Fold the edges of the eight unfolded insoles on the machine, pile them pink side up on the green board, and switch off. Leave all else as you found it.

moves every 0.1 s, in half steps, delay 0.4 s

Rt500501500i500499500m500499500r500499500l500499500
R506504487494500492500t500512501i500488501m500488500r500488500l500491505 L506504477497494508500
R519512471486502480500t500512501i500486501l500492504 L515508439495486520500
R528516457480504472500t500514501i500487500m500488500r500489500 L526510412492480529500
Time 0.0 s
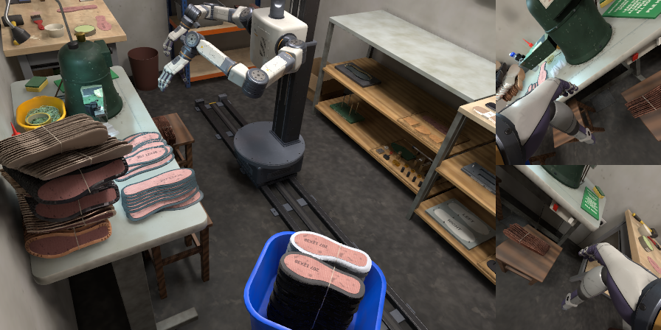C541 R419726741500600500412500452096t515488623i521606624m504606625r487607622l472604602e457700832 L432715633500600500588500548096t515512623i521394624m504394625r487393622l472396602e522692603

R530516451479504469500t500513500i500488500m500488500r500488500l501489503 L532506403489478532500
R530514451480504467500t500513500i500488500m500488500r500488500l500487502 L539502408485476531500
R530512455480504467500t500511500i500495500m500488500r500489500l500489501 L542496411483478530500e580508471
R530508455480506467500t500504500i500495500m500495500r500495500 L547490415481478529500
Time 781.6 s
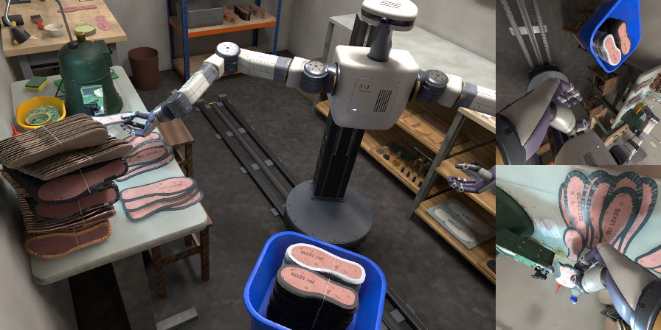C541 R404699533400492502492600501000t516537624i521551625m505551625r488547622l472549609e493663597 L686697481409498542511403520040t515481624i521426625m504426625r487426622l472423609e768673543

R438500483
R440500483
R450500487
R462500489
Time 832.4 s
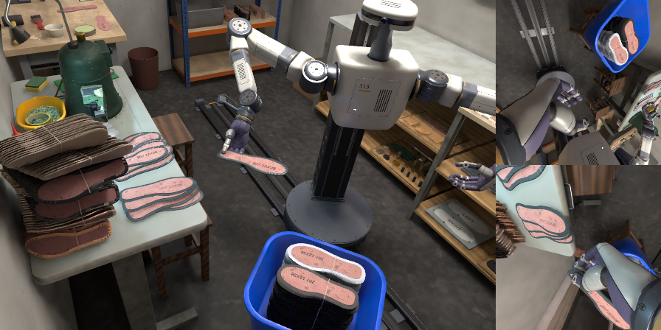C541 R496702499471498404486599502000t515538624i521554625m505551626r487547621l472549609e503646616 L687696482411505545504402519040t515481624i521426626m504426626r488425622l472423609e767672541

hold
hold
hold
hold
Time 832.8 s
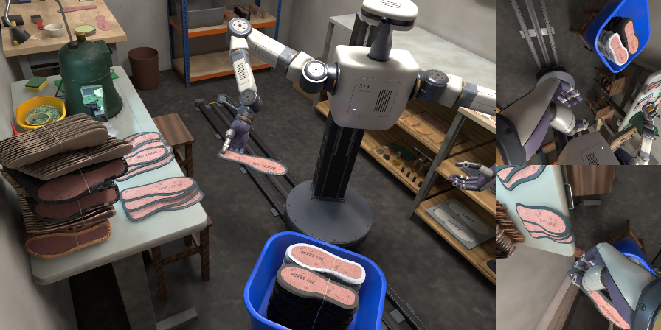C541 R496702499471498404486599502000t515538624i521554625m505551626r487547621l472549609e503646616 L687696482411505545504402519040t515481624i521426626m504426626r488425622l472423609e767672541

hold
hold
hold
hold
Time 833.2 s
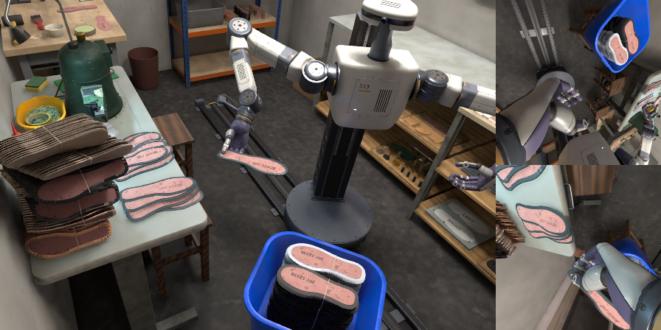C541 R496702499471498404486599502000t515538624i521554625m505551626r487547621l472549609e503646616 L687696482411505545504402519040t515481624i521426626m504426626r488425622l472423609e767672541

hold
hold
hold
hold
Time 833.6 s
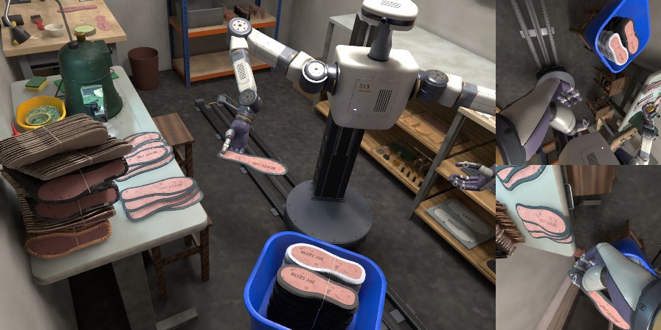C541 R496702499471498404486599502000t515538624i521554625m505551626r487547621l472549609e503646616 L687696482411505545504402519040t515481624i521426626m504426626r488425622l472423609e767672541

hold
hold
hold
hold
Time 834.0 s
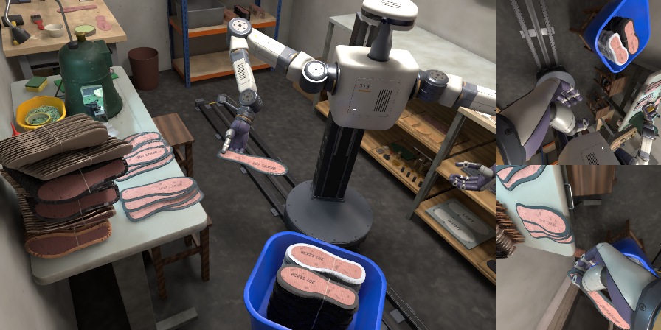C541 R496702499471498404486599502000t515538624i521554625m505551626r487547621l472549609e503646616 L687696482411505545504402519040t515481624i521426626m504426626r488425622l472423609e767672541

R541498472500480500500 L488500498502496501500t500503500i500496500m500496500r500496500l500496500
R584498442502462501500 L477500494501490503500
R609496426502452501500 L468502493501488503500t500503500
R610496426501452503500 L469502491502486501500
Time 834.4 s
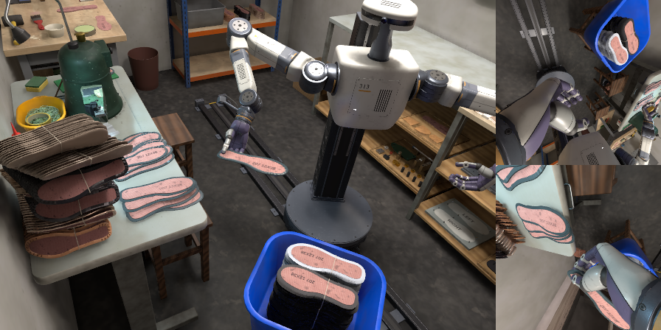C541 R496702499471498404486599502000t515538624i521554625m505551626r487547621l472549609e503646616 L687696482411505545504402519040t515481624i521426626m504426626r488425622l472423609e767672541

R610496433499452502500 L468502493502486501500
R616496435499450502500 L468502495502486501500
R615496436500452500500t498512496m500496498 L468502493502486501500
R617496437499452502500 L468502493502486501500
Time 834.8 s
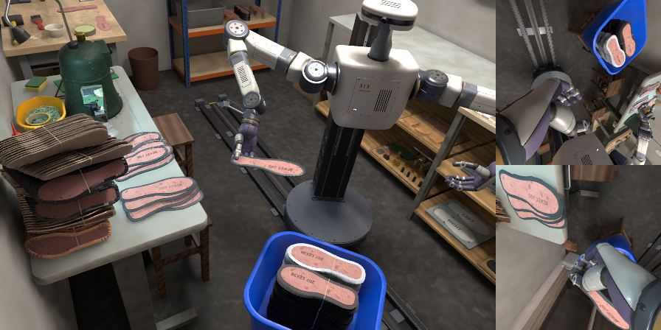C541 R510702489491499400485599500000t515538624i521554625m505551626r487547621l472549609e499647608 L683696481408504540504402519046t515483624i521422626m504422626r488422622l472420609e767672541

R618496441499454502500 L471502492501488503500
R619496444499454502500 L470502494501488503500
R621496445499452502500 L471502492502486501500
R621496445499452502500 L471502492502486501500
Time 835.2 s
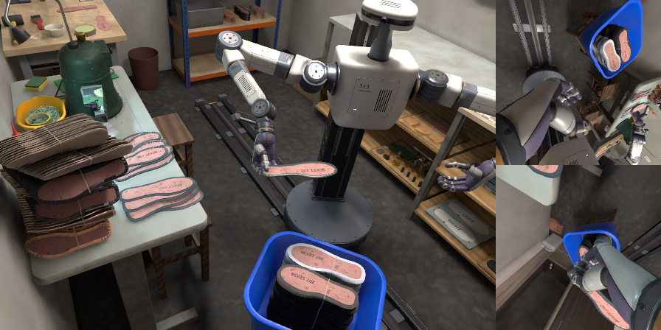C541 R537701475528499404485599495000t515538624i521554625m504551626r487547621l472549609e492655588 L676696479405503530503402517047t515484624i521422626m504422626r488422622l472420609e767672540

R623496443499450502500 L471500492502486501500
R625494444499450502500 L471502492502486501500e498492493
R623496445497450501500 L473502493501486503500
R623496445497450501500 L473500493499488502500
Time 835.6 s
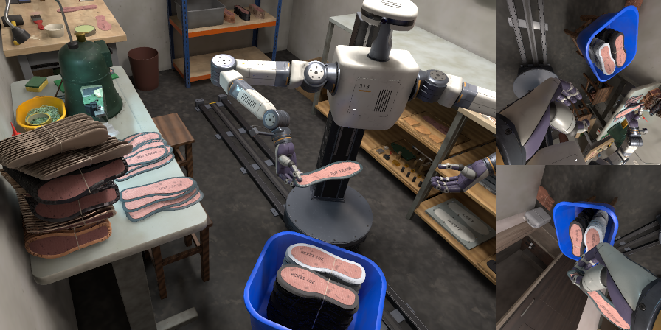C541 R562700464557499418486598490000t515538624i521554625m504551626r487547621l472549609e491673568 L670697477402502522502401517047t515484624i521422626m504422626r488422622l472420609e766673539

R623496445497450501500 L475502493502488501500
R625494444499448502500 L475502491502486501500
R627496440499446502500 L475502491501486503500
R618494441497448501500 L475500491501486503500
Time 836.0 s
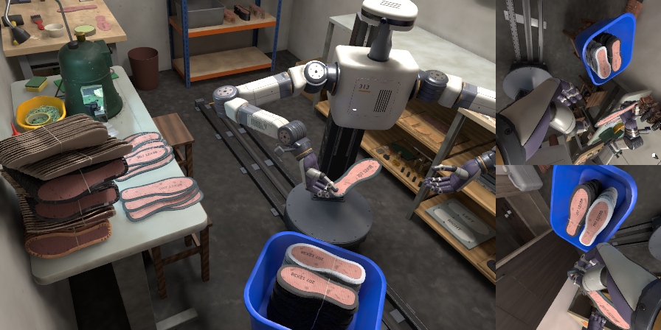C541 R588699453582499442490598484000t515538624i521554625m504551626r487547621l472549609e501690543 L664697475401500512502401516047t515484624i521422626m504422626r488422622l472420609e766672538

R577496461498466499500 L475502493502486501500
L473500493500486500500
R500500500 L472500495499488502500
L474500495501488503500
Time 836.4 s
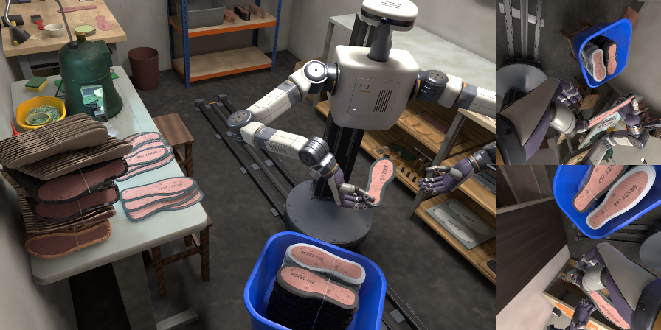C541 R610698445596500471494598482000t515538624i521554625m504551626r487547621l472549609e515695524 L659697474400499505501401515047t515484624i521422626m504422626r488422622l472420609e765672536

L485502495
hold
hold
hold
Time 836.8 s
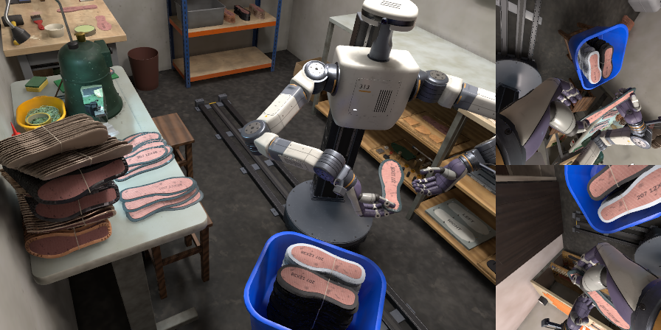C541 R620698440599499486498598480000t515538624i521554625m504551626r487547621l472549609e524696515 L653697472400498495501401515047t515484624i521422626m504422626r488422622l472420609e763672533

hold
hold
hold
hold
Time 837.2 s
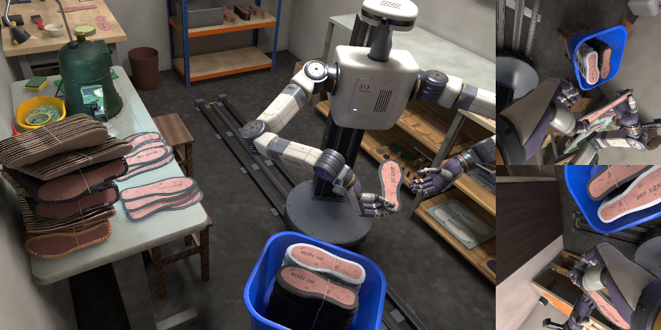C541 R620698440599499485498598480000t515538624i521554625m504551626r487547621l472549609e524696515 L652698471400498492501401514047t515484624i521422626m504422626r488422622l472420609e763672532

hold
hold
hold
L496500501t500498500i500502500m500502500r500502500l500502500
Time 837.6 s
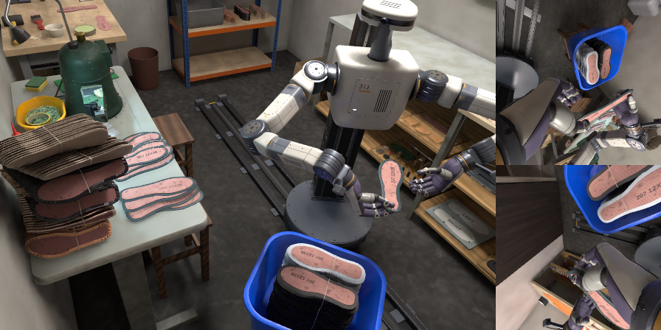C541 R620698440599499485498598480000t515538624i521554625m504551626r487547621l472549609e524696515 L652697471400498492501401514047t515484624i521422626m504422626r488422622l472420609e763672532

L474498502499498496500t500494500i500505500m500506500r500505500l500506500
L449496501498498493500i500505500r500505500l500506500
L439496498498498493500t500495500i500506500m500506500r500506500l500506500
L446500498499498496500t500496500i500506500m500506500r500506500l500506500
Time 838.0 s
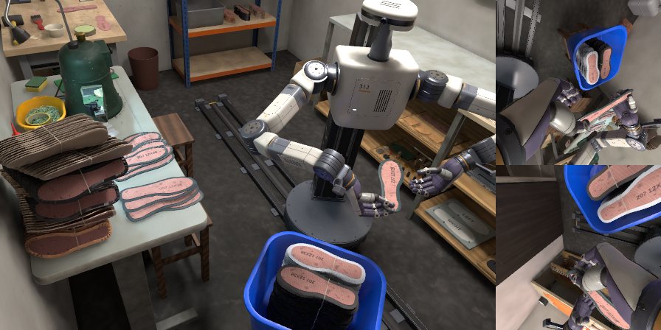C541 R620698440599499485498598480000t515538624i521554625m504551626r487547621l472549609e524696515 L652697471400498492501401514047t515484624i521422626m504422626r488422622l472420609e763672532

L455500497t500496500i500506500m500506500r500506500l500506500
L463500498t500496500i500506500m500506500r500506500l500505500
L477500498t500496500i500506500m500506500r500506500l500505500
Lt500496500i500506500m500506500r500506500l500505500
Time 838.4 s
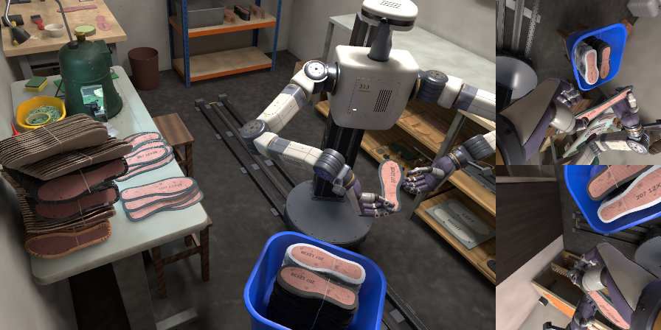C541 R620698440599499485498598480000t515538624i521554625m504551626r487547621l472549609e524696515 L644697471400501491498401515036t515478624i521428626m504428626r488427622l472426609e759671526

L500500500t500495500i500506500m500506500r500506500l500505500
L500500500t500495500i500506500m500506500r500506500l500505500
Lt500495500i500506500m500506500r500506500l500505500
Lt500495500i500506500m500506500r500506500l500505500
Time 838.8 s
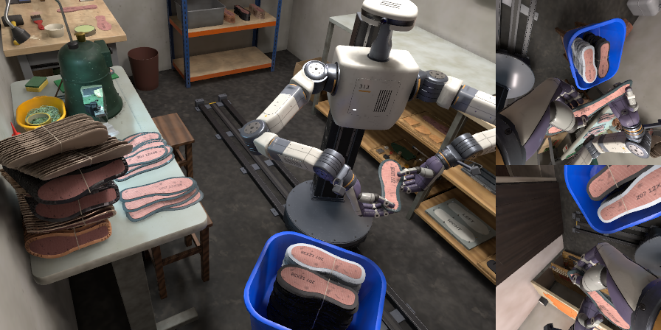C541 R620698440599499485498598480000t515538624i521554625m504551626r487547621l472549609e524696515 L636697470400502491497401515023t515474624i521436626m504436626r488435622l472433609e755671520

Lt500495500i500507500m500506500r500506499l500505500
Lt500495500m500504499l501505500
Lt500495500i500503499l501504500
Lt500495498i499504498r500505500l500507500
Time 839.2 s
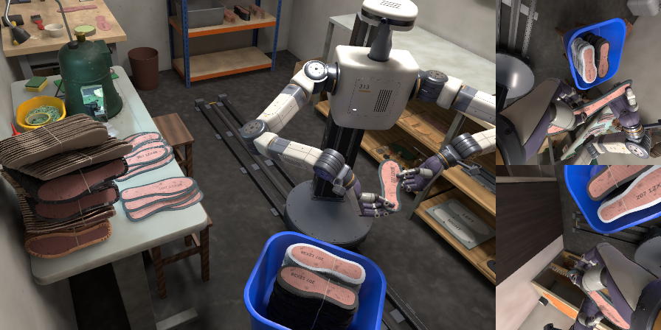C541 R620698440599499485498598480000t515538624i521554625m504551626r487547621l472549609e524696515 L636697470400502491497401515008t515467624i521444626m504444626r488444622l472441609e755671520

Lt500491497i499506498m500502499
Lt501488495i499509496m500504498
Li499509497
Lt501488496i499509497r500502499
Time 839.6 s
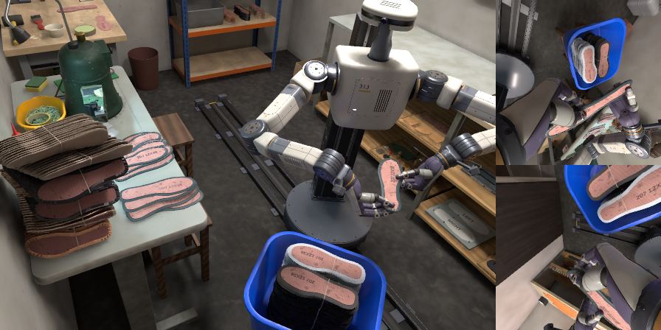C541 R620698440599499485498598480000t515538624i521554625m504550626r487547621l472549609e524696515 L636697470400502491497401515002t515464625i522447626m504449625r488448621l473446609e755671520

hold
hold
hold
hold
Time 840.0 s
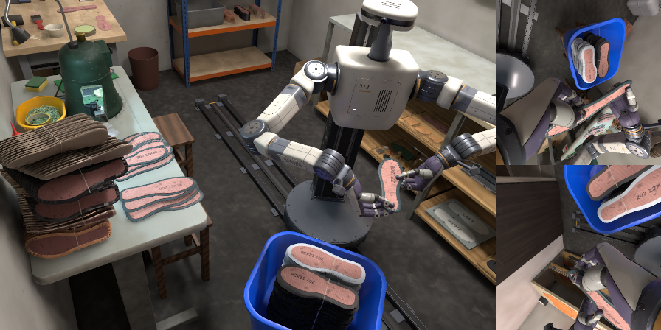C541 R620698440599499485498598480000t515538624i521554625m504550626r487547621l472549609e524696515 L636697470400502491497401515000t516463624i521448626m504450625r487452622l472451609e755671520

hold
Rt499507498i500497499m500498499r501498499
Rt500501500i500499500m500499500r500499500
Rt500498500i500502500m500502500r500502500l500502500
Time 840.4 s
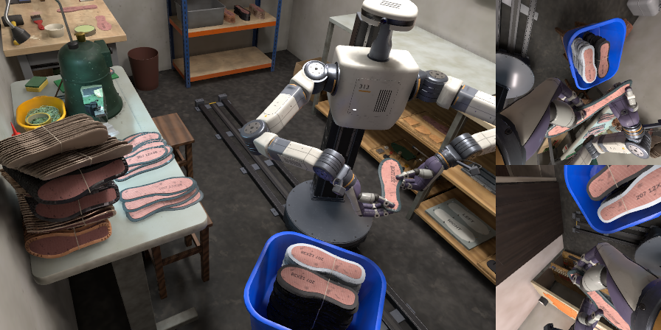C541 R620698440599499485498598480000t515538624i521554625m504550626r487547621l472549609e524696515 L636697470400502490497401515000t515463624i521448626m504450625r487453621l472451609e755671520

Rt500497500i500504500m500504500r500504500l500504500
Rt500493499i500510500m500515501r500511500l500508500
Rt500481500i500518500m500523501r499525500l498523500
Rt500482500i500516500m500516500r500523501l499523501
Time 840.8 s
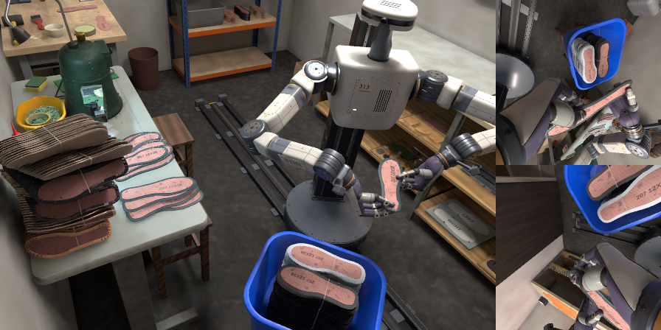C541 R620698440599499485498598480000t515537625i521554626m504551626r487547621l472549609e524696515 L636697470400502490497401515000t515463624i521448626m504450625r487453621l472451609e755671520

Ri500513500m500512499r501514500
Rm500506499r501509500l501510499
Rl501506499
hold
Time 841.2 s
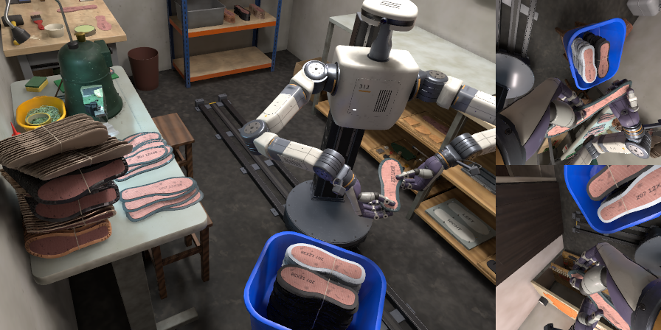C541 R620698440599499485498598480030t515524625i521568626m504569627r486565621l471565610e524696515 L636697470400502491497401515000t515463624i521448626m504450625r487453621l472451609e755671520

Rr500501500
hold
hold
R491500501
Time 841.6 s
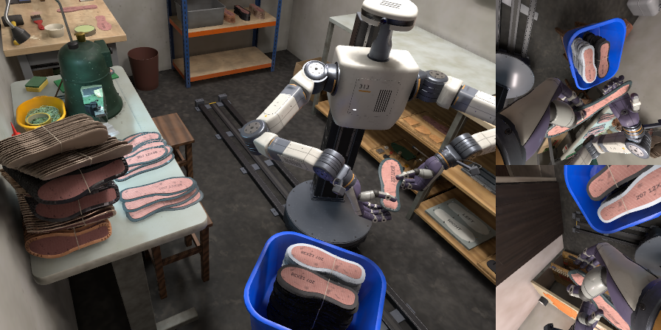C541 R620698440599499485498598480046t515516624i521577626m504577626r487577622l472579610e524696515 L636697470400502491497401515000t515463624i521448626m504450625r487453621l472451609e755671520

R471500505
R453500507
R442500509
R442500509
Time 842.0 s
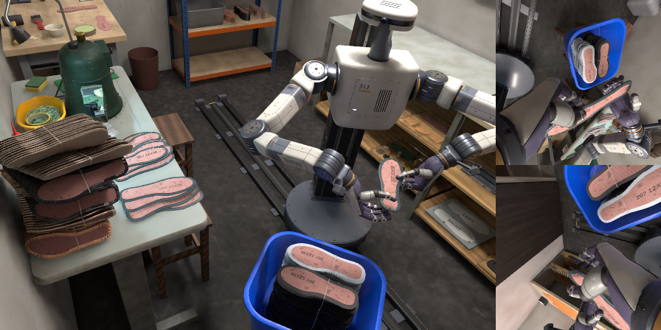C541 R620698440599499485498598480047t515516624i521578626m504577625r487578622l472580609e524696516 L636697470400502491497401515000t515463624i521448626m504450625r487453621l472451609e755671520

R442500507
R453500507 Lt500488496m500502500
R471500503
hold
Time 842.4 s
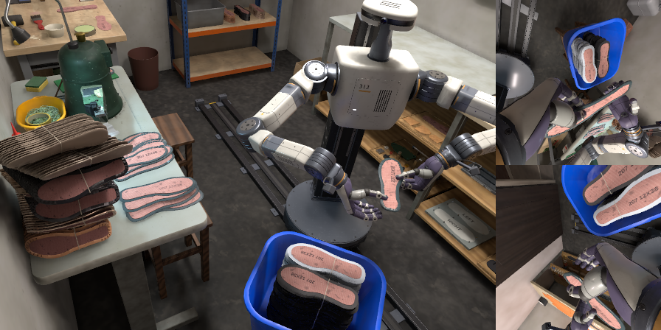C541 R612698441599500485497598480047t515516624i521578626m504578625r487578622l472580609e520696519 L636697470400502491497401515000t515463624i521448626m504450625r487453621l472451609e755671520

R500500500
hold
hold
hold
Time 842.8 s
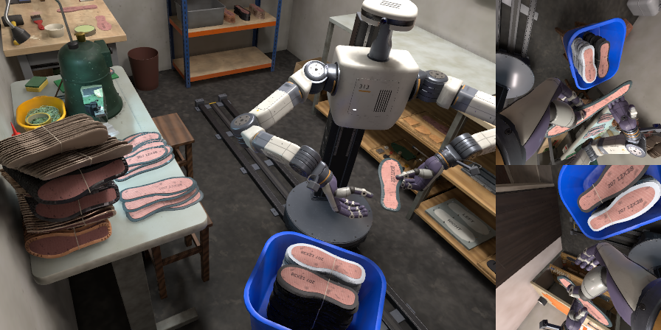C541 R603698443599499485498598480047t515516624i521578626m504578625r487578622l472580609e515695524 L636697470400502491497401515000t515463624i521448626m504450626r487453621l472451609e755671520

hold
hold
hold
hold
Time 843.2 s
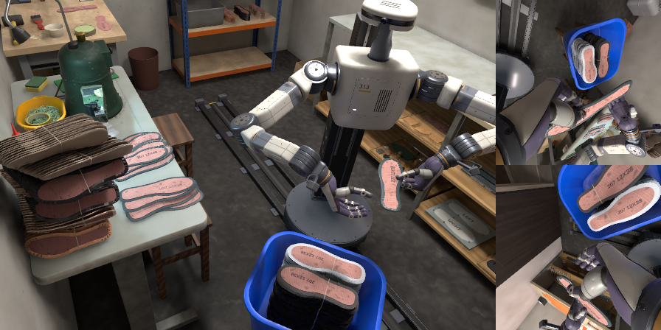C541 R603698443599499485498598480047t515516624i521578626m504578625r487578622l472580609e515695524 L636697470400502491497401515000t515463624i521448626m504450626r487453621l472451609e755671520

Lm500503498
R503500499502494501500t500505500i500494500m500495500r500495500l500496500
R508500494502480501500
R513500492504466501500t500505500i500494500m500495500r500495500l500496500
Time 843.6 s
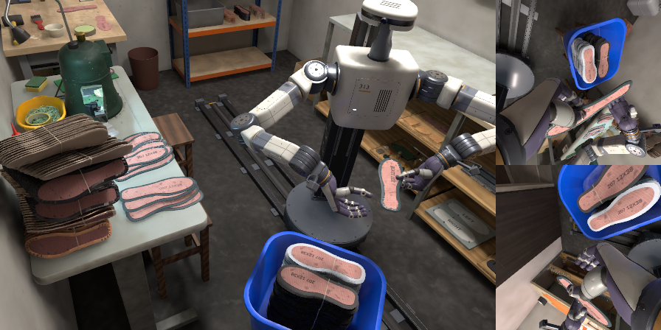C541 R603698443599499485498598480047t515516624i521578626m504578625r487578622l472580609e515695524 L636697470400502491497401515000t515463624i521448626m504450626r487453621l472451609e755671520

R516500491504460499500t500504500i500494500m500495500r500495500l500496500
R516500491504460499500t500504500i500494500m500495500r500495500l500496500
R518500491504460499500t500504500i500494500m500495500r500495500l500495500
R518500491504460499500t500505500i500494500m500495500r500495500l500495500
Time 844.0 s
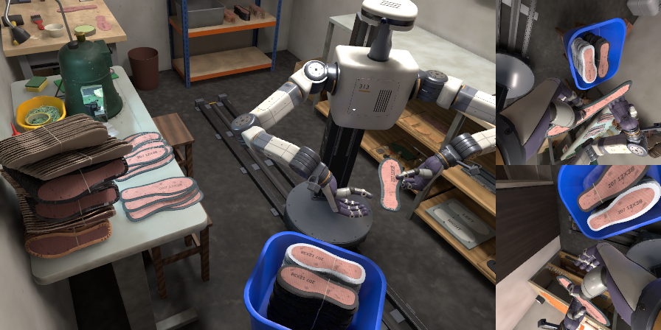C541 R604698443600500494499598481038t515520624i521572626m504573625r487574622l472577609e519695520 L636697471400502491497401515000t515463624i521448626m504450625r487453621l472451609e755671520

R518500491504460499500t500505500i500494500m500495500r500495500l500495500
R518498491504460499500t500505500i500493500m500495500r500495500l500495500
R520498492504460501500t500505500i500493500m500494500r500495500l500494500
R520500492504460501500t500505500i500493500m500494500r500495500l500494500
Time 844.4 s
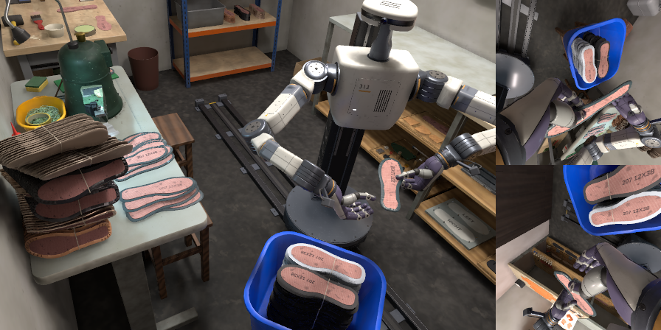C541 R607698442598499522504599485027t515524625i521565626m504567625r487568622l472571609e530693510 L636697470400502491497401515000t515463624i521448626m504450625r487453621l472451609e755671520

R520500492504460499500t500505500i500493500m500494500r500495500l500494500
R524506498506462500500t500505500m500494500r500495500l501494500e608438457
R524512504509468499500t500505500i500496499m500494500r500495500l501494500e603434470
R513504500504480501500t500505500m500495500r500495500l500494500e589438480
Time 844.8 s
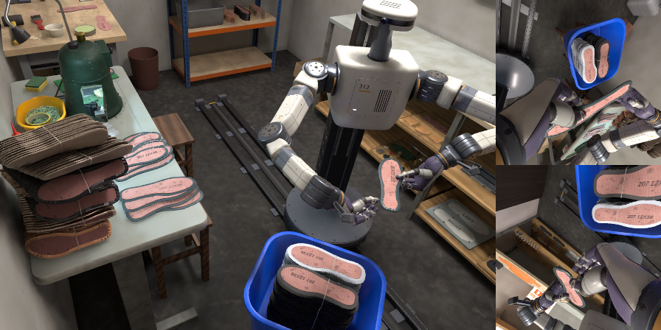C541 R610698441588498548508599489013t515530625i521557626m504560626r487562622l472564609e545686499 L636697470400502491497401515000t515463624i521448626m504450625r487453621l472451609e755671520

R497490490496492501500t500503499i500496499m500499499r500491500l500491500e562456492
Rt500508497i499493497m500500498e529474497
Rt501512495i499489496m500499498
Rt501510496i499492497
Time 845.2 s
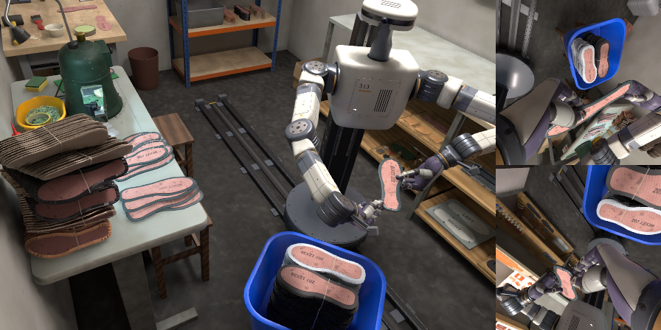C541 R614699442575495566510599496003t515535625i521552626m504554626r487556622l473558610e562677493 L636697470400502491497401515000t515463624i521448626m504450625r487453621l472451609e755670520

Rt501503499i500497499
R500500500t501501500m500501501
hold
Ri500499500r500504500l500504500
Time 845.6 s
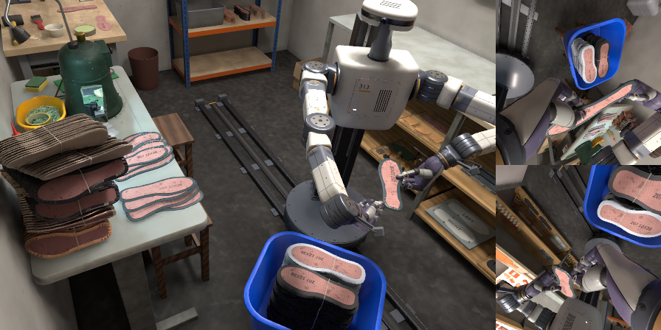C541 R613698441573497569510599494000t515541623i521547624m504552624r487548622l472549610e570671492 L636697470400502490497401515000t515463624i521448626m504450625r487452622l472451609e755671520

Ri500498499r500499500l500500499
Rr500499500l500499500 Lt499488496r501502499
Ri499497499m500499500
hold
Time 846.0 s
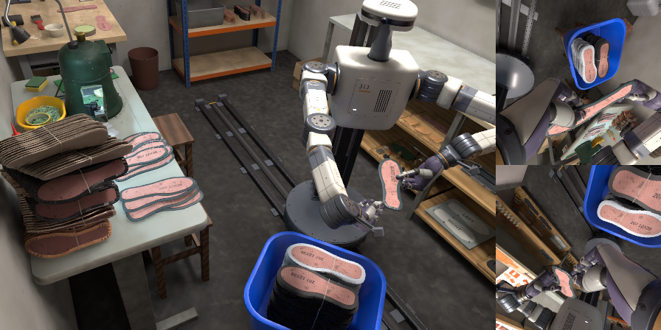C541 R613697441573496569510599494000t514540623i521547625m504552624r487547622l473549610e570671492 L636697470400502490497401515000t515463624i521448626m504450625r487452622l472451609e755671520

hold
Rt501503499
Ri500497499
hold
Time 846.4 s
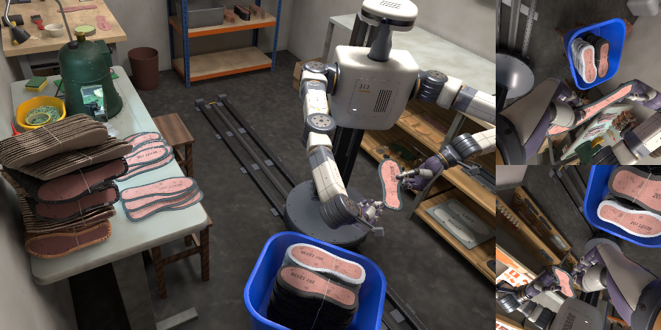C541 R613698441573496569510599494000t515540623i521548625m504552625r487547622l472549609e570671492 L636697470400502490497401515000t515463624i521448626m504450625r487452622l472451609e755671520

hold
hold
Ri500498499r500503500l500502500
Rt501496501i500507502m500507501r499510501l499506501
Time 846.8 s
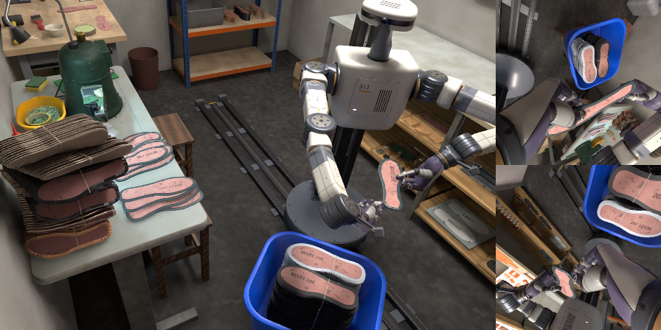C541 R613698441573496569510599494000t514540623i521547625m504551625r487547622l473549609e570671492 L636697470400502490497401515000t515463624i521448626m504450625r487452622l472451609e755671520

Rt501484501i501519502m500518501r499523502l498522501
Rt501477501i500525501m500523501r500523500l500528500
Ri500522500m500515500r501521499
Ri500515499m500511500r501511498
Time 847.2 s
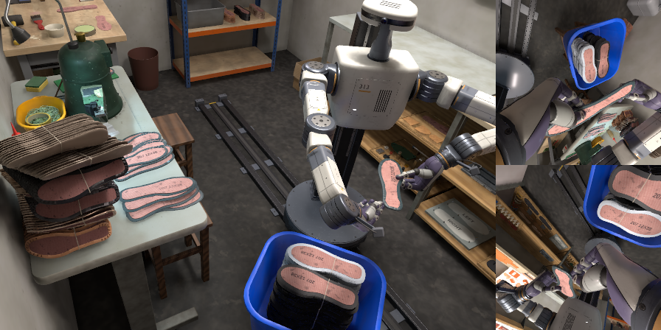C541 R613698441573496569510599494000t514540623i521547624m504551625r487549622l473550609e570671492 L636697470400502490497401515000t515463624i521448626m504450625r487452622l472451609e755671520

Rl501504499
hold
hold
hold
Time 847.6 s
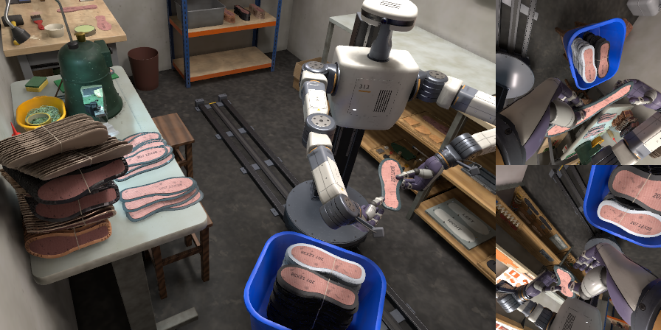C541 R613698441573496569510599494040t515518624i521572626m504573626r487576622l472577610e570671492 L636697470400502491497401515000t515463624i521448626m504450625r487452621l472451609e755671520

hold
R498500499
hold
hold
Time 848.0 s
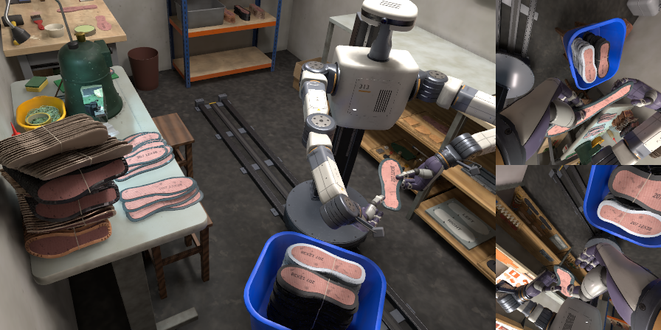C541 R613698441573496569510599494047t515516624i521577626m504578626r488578621l473580609e570671492 L636697470400502491497401515000t515463624i521448626m504450625r487452621l472451609e755671520

hold
hold
hold
hold
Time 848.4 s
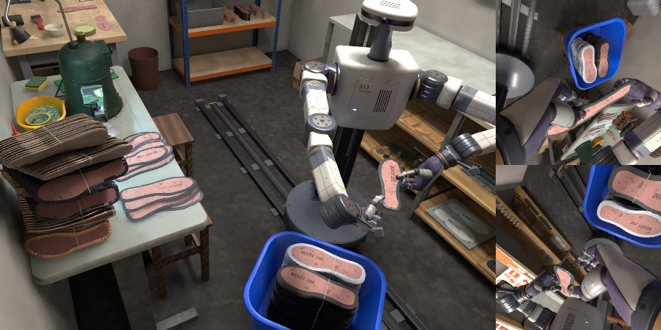C541 R613698441573496569510599494047t515516624i521577626m504578626r488578621l473580609e571671492 L636697470400502491497401515000t515463624i521448626m504450625r487452621l472451609e755671520

hold
hold
hold
Lt501488497
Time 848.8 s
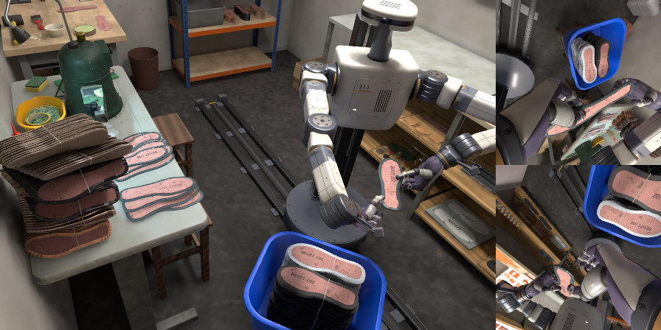C541 R613698441573496569510599494047t515516624i521577626m504578626r488578621l473580609e571671492 L636697470400502491497401515000t515463624i521448626m504450625r487452621l472451609e755671520

hold
hold
hold
hold
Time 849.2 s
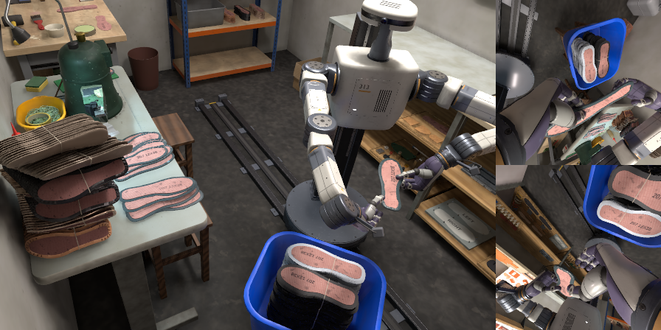C541 R613698441573496569510599494047t515516624i521577626m504578626r488578621l473580609e571671492 L636697470400502491497401515000t515463624i521448626m504450625r487452621l472451609e755671520

hold
hold
hold
hold
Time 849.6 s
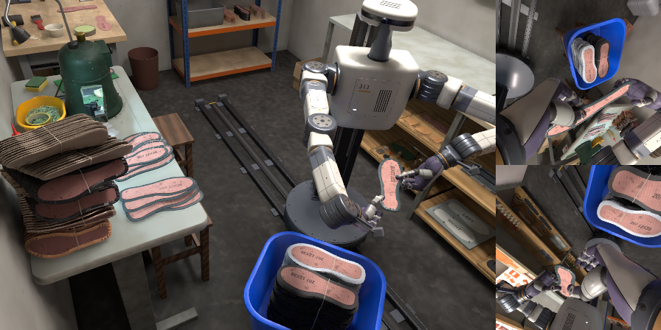C541 R613698441573496569510599494047t515516624i521577626m504578626r488578621l473580609e571671492 L636697470400502491497401515000t515463625i521448626m504450625r488453621l472451609e755671520

hold
hold
hold
hold
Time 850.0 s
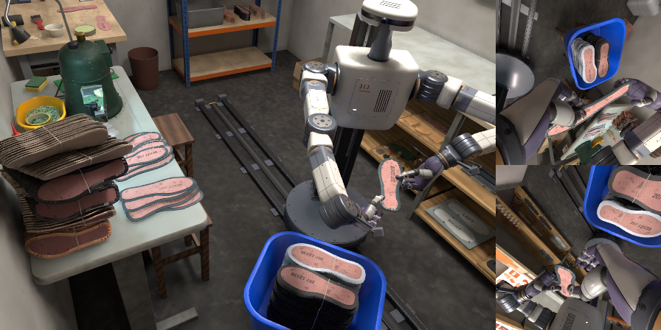C541 R613698441573496569510599494047t515516624i521577626m504578626r488578621l473580609e571671492 L636697470400502491497401515000t515463625i521448626m504450625r488453621l472451609e755671520

hold
hold
hold
hold
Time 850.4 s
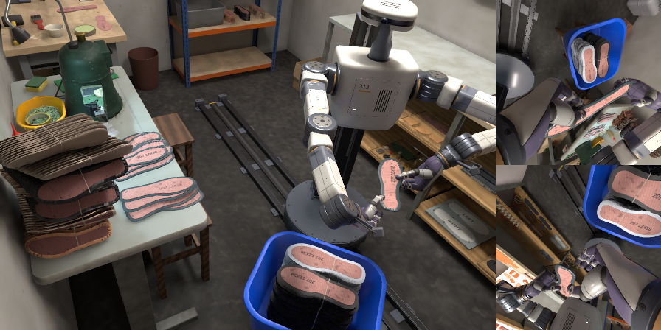C541 R613698441573496569510599494047t515516624i521577626m504578626r488578621l473580609e571671492 L636697470400502491497401515000t515463625i521448626m504450625r488453621l472451609e755671520

hold
hold
Lt500488496r500501500
hold
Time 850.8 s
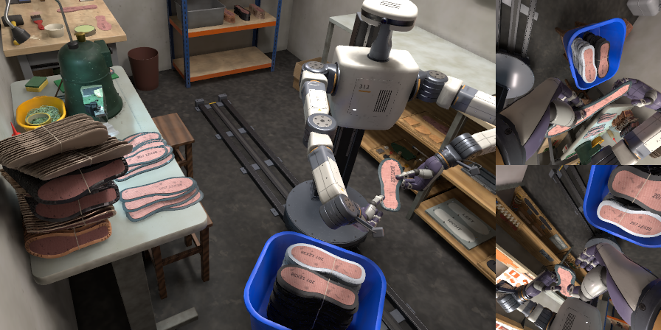C541 R613698441573496569510599494047t515516624i521577626m504578626r488578621l473580609e571671492 L636697470400502491497401515000t515463625i521448626m504450625r488453621l472451609e755671520

hold
hold
hold
hold
